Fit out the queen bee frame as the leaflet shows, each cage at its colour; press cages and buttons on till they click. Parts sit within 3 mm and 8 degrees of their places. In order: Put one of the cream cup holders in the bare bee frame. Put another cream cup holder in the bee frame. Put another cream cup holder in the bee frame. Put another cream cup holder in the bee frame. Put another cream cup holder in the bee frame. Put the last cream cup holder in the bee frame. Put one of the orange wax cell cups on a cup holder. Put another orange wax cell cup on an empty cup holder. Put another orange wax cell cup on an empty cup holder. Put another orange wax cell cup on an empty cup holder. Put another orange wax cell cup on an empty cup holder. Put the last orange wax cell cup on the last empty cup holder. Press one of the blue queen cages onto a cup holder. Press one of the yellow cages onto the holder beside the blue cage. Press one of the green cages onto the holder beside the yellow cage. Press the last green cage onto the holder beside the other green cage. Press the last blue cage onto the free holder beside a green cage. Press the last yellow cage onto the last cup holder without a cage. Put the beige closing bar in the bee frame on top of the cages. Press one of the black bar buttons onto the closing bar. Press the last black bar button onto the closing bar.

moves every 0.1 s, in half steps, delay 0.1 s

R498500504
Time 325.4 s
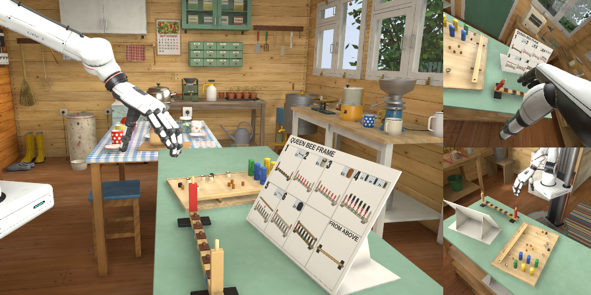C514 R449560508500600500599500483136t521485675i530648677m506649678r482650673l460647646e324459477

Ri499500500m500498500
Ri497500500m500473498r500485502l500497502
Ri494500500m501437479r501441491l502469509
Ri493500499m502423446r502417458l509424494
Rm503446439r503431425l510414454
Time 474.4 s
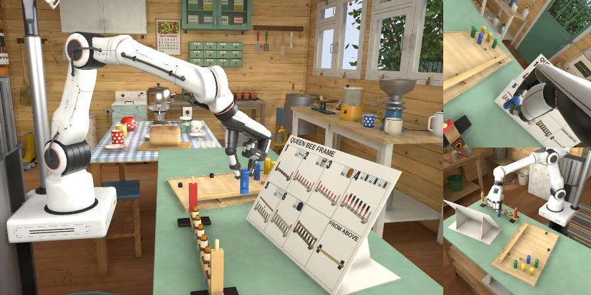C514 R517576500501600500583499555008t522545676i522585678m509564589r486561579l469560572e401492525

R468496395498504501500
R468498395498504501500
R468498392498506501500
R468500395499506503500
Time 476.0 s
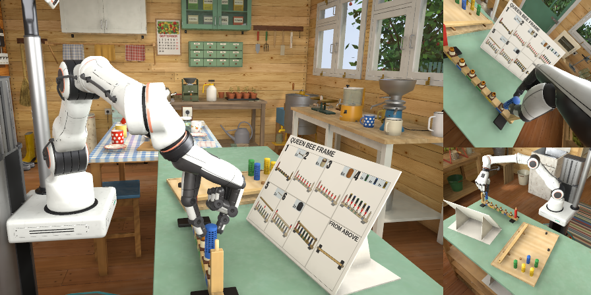C514 R497584426500600501589500546008t522545676i522585678m509564589r486561579l469560572e409511490

hold
hold
hold
hold
R499500506
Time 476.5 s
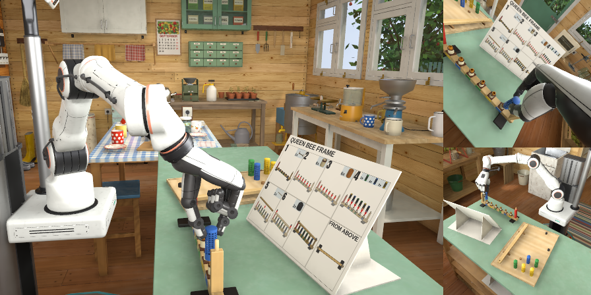C514 R497584426500600500589500546008t522545676i522585678m509564589r486561579l469560572e409511491

R501504506502498499500
R501508506
R498514504
R498514504
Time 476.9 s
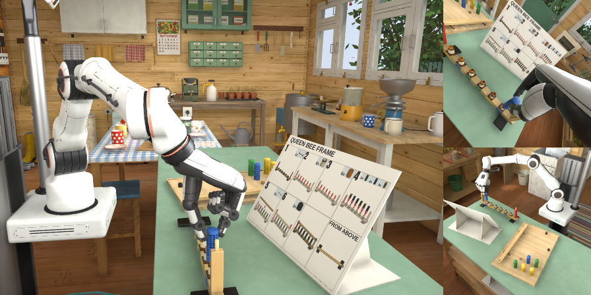C514 R498586427500600500589500547008t522545676i522585678m509564589r486561579l469560572e409511491

R497516502
R497516502
R497514502499500498500
R498508501
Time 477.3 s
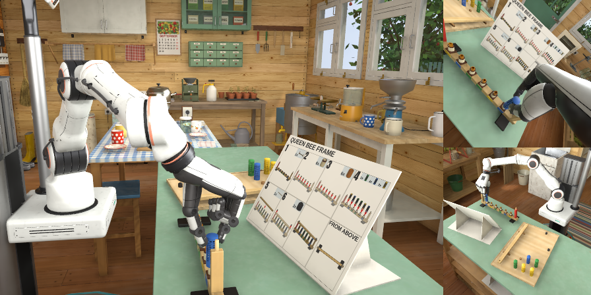C514 R498589427500600500589500547008t522545676i522585678m509564589r486561579l469560572e409511490

hold
hold
hold
R498508504
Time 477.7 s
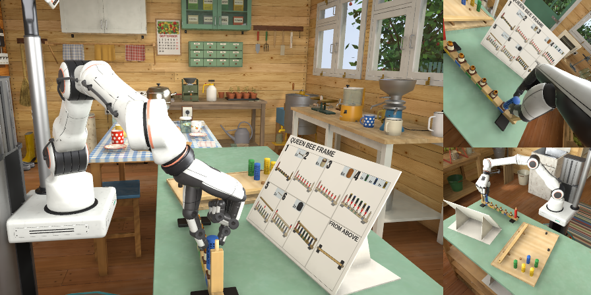C514 R498590427501600500589499547008t522545676i522585678m509564589r486561579l469560572e409511490

R498516504
R497518502
R497514502
R497510502
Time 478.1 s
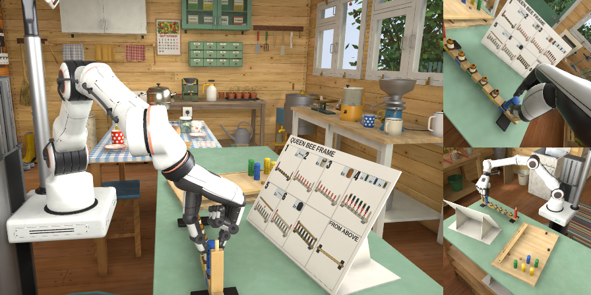C514 R498593427501600500589499546008t522545676i522585678m509564589r486561579l469560572e409512490

R498506501
R498506501
hold
hold
R497500502
R497496502
R498496501
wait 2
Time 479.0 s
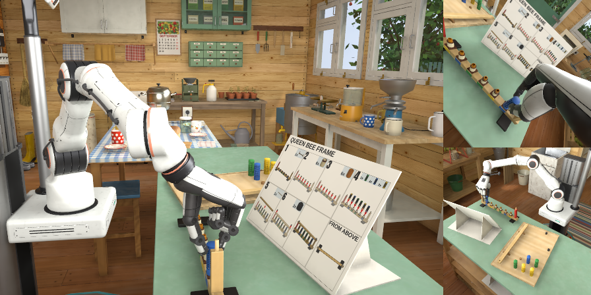C514 R498593427501600500589499547009t522544677i522586679m509564589r486561579l469560572e409512490

Rt500509498i501491498
Rt500501500i500499500
Rt500499500i500501500
Rt500499500i500501500
Rt500498499i500502499
R497496502500502500500t500498499i500502499
R498484504t500492500i499510499m500498506r500498505l501498505
R499470510500500500500t499494500i499509500m500499506l500498504
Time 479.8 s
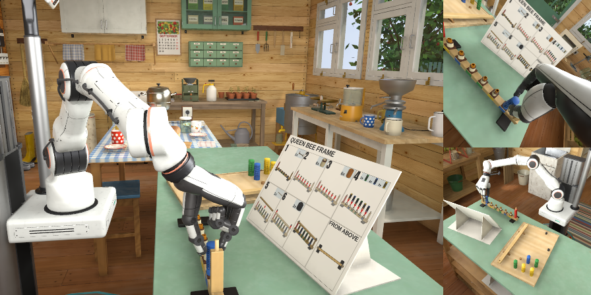C514 R498593427501600500589499546014t522541676i522589678m509564589r486561579l469560572e409511490

R505462527t499497500i499506500m500499511r500498510l501497508
R512462549m500500506r500499507l500499505
R519466575m500501506r500500505l501500505
R524472591i500499500m500500503r500500503l500500502
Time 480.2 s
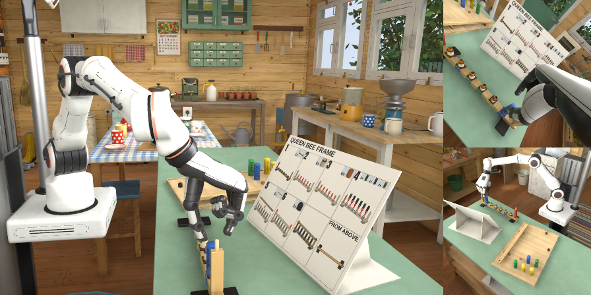C514 R500585434501600500589499546022t521536676i521597678m509562599r486558590l469556580e408506497

R526476599m500500503r500500503l501500502
R527480601m499500503l500500502
R527484603m499500503r500499502
R527488603l500499502
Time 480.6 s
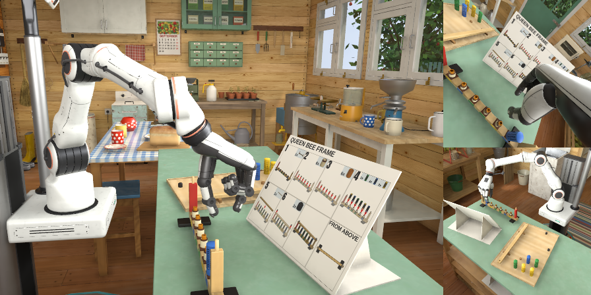C514 R506581456500600500589500546022t521536676i521597678m509562603r486558593l469557583e405498510

R527488603m500500502l501499501
R527490603l501499501
R526492606
R527494603
